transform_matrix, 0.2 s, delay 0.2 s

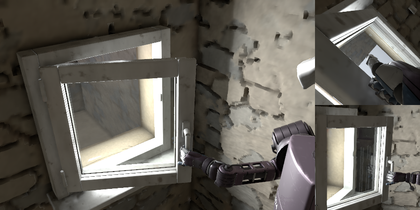R 365 -406 1193, 26 -97 0, 97 26 0, 0, tips 47 83 66, 19 44 65, 4 43 60, -10 42 64, -26 49 71. Camera 318 524 1898, 16 -87 -47, -99 -17 -2
matrix: -0.001 0.966 0.258 0.365 -0.004 0.258 -0.966 -0.406 -1.000 -0.002 0.003 1.193; gripper: 0.000; thumb: 0.047 0.083 0.066; index: 0.019 0.044 0.065; middle: 0.004 0.043 0.060; ring: -0.010 0.042 0.064; little: -0.026 0.049 0.071

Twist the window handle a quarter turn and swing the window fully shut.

matrix: 0.004 0.965 0.262 0.369 -0.005 0.262 -0.965 -0.408 -1.000 0.003 0.006 1.194; thumb: 0.054 0.081 0.067; index: 0.019 0.042 0.060; middle: 0.004 0.042 0.056; ring: -0.010 0.041 0.060; little: -0.025 0.046 0.069
